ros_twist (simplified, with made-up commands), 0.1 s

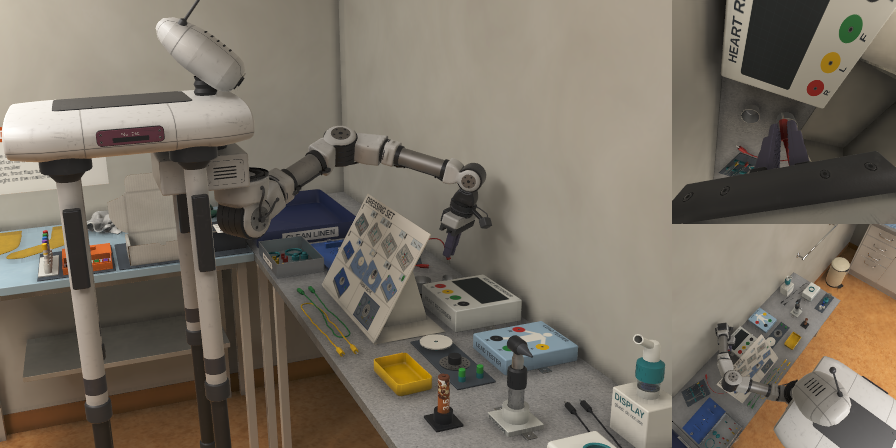R 799 2 139, -16 23 -96, -82 -57 0, 11. Base. Camera -110 -1786 836, 30 91 -29, 95 -32 -3

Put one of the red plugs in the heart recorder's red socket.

twist: {linear: {x: -0.065, y: -0.076, z: 0.004}, angular: {x: 0.58, y: 0.33, z: -0.34}}
gripper: {position: 0.000}
cmd_vel: {linear: {x: 0.000, y: 0.000}, angular: {z: 0.00}}
